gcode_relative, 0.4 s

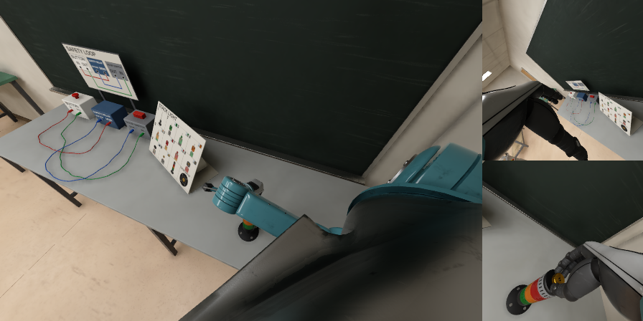R 316 -272 245, 1 0 -100, 21 -98 0, 19, tips 15 28 124, 24 60 125, 7 62 125. L 344 -65 979, 21 -1 -98, -98 0 -21, 96, tips 15 12 123, 21 -106 124, 4 -106 125. Base. Camera 77 -47 827, 52 -41 -75, -61 -79 0

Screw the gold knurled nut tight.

T1 G91 G1 X0.0 Y1.3 Z-0.2 A-0.1 B0.1 C17.2 S22.6
T1 M100 (thumb) 0.2 -13.7 3.1
T1 M100 (index) 0.7 4.4 1.0
T1 M100 (middle) 0.3 7.2 2.1
